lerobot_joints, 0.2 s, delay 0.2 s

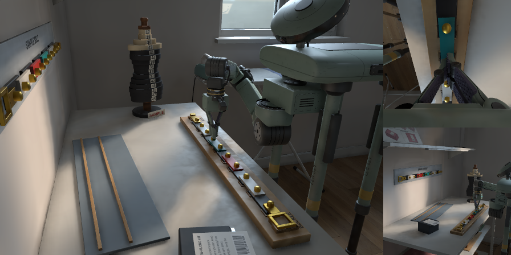R joints 97 105 -45 140 -44 104 -35, 425 -72 68, -1 0 -100, 100 0 -1, 0. Torso joints 448. Base. Camera 809 947 514, -26 -89 -37, -96 27 2
{"j1.pos": 97.1, "j2.pos": 105.2, "j3.pos": -45.1, "j4.pos": 140.2, "j5.pos": -44.3, "j6.pos": 103.6, "j7.pos": -34.6, "grip.pos": 0, "t1.pos": 448.2, "forward.pos": 0.0, "left.pos": 0.0, "turn_left.pos": 0.0}

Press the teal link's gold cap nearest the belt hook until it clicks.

{"j1.pos": 99.7, "j2.pos": 105.9, "j3.pos": -48.5, "j4.pos": 142.7, "j5.pos": -46.7, "j6.pos": 100.0, "j7.pos": -37.0, "grip.pos": 0, "t1.pos": 447.1, "forward.pos": -0.1, "left.pos": 0.0, "turn_left.pos": 0.0}
